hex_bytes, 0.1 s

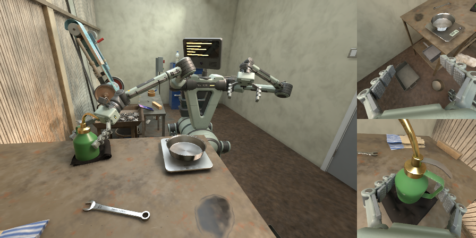R -330 311 511, -35 47 -81, -92 0 40, 102. L 327 189 769, -23 64 -73, -95 0 30, 116. Camera 370, 2 37 93, 100 -5 0

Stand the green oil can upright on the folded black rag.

800800800800800800029800800800800800800001
